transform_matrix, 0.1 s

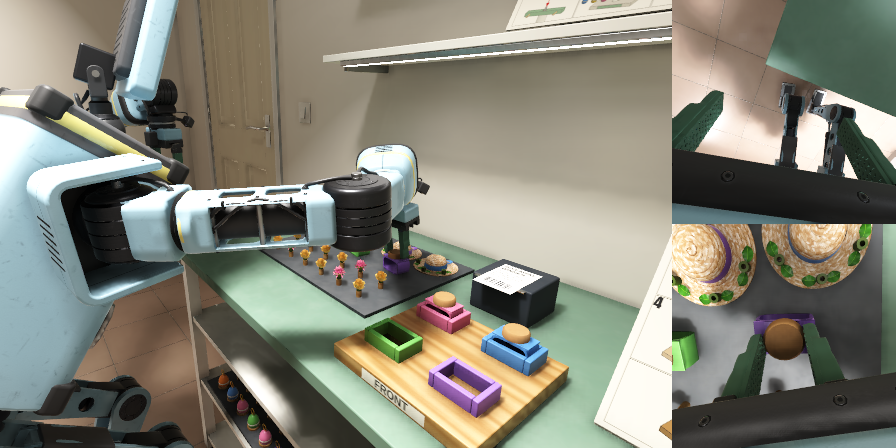R 627 -356 61, 18 -2 -98, -11 -99 0, 37. L 366 215 205, 0 0 -100, 0 -100 0, 110. Base. Camera -104 -849 407, 69 65 -31, 68 -73 0
right matrix: 0.977 -0.114 0.179 0.627 -0.112 -0.994 -0.019 -0.356 0.180 -0.002 -0.984 0.061; gripper: 0.037
left matrix: 1.000 0.000 0.000 0.366 0.000 -1.000 -0.001 0.215 0.000 0.001 -1.000 0.205; gripper: 0.110
base: 0.000 0.000 0.000

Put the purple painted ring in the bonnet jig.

right matrix: 0.977 -0.113 0.181 0.623 -0.112 -0.994 -0.018 -0.360 0.182 -0.003 -0.983 0.093; gripper: 0.000
